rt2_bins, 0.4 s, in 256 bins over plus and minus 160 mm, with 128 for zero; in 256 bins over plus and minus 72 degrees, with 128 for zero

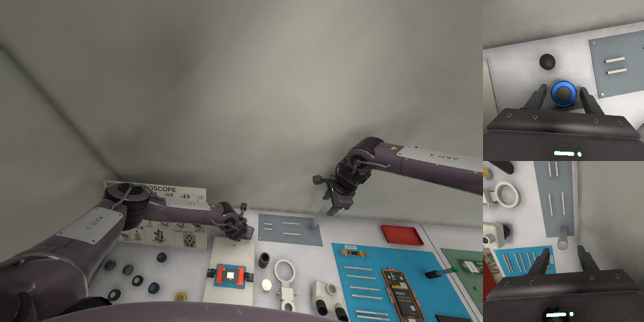R 489 -298 224, 0 0 -100, 100 0 0, 55. L 440 29 25, 33 -8 -94, -26 -96 -1, 66. Base. Head 5 48. Camera 136 5 836, 67 6 -74, 9 -100 0

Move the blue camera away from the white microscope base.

0 128 128 128 128 128 128 127 128 128 126 128 128 128 102 128 128 128 128 128
